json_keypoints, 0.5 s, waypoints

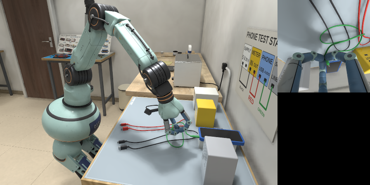R 523 -249 76, 36 9 -93, 52 81 28, 3, tips 0 -8 131, 10 6 133, -9 1 132. Base. Camera 510 -870 489, -21 90 -38, 97 22 -2
{"arm": {"points": [479.4, -260.0, 186.9, 517.0, -258.0, 72.4, 528.9, -239.6, 78.9], "thumb": [0.0, -7.9, 131.4], "index": [9.9, 6.0, 133.0], "middle": [-8.8, 1.0, 132.4]}, "base": [0.0, 0.0, 0.000]}

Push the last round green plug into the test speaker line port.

{"arm": {"points": [480.1, -352.9, 148.1, 523.9, -359.1, 36.1, 538.2, -346.9, 42.9], "thumb": [0.0, -1.9, 127.4], "index": [-2.1, -1.0, 124.0], "middle": [3.2, -2.0, 124.4]}, "base": [-0.3, 0.0, 0.000]}
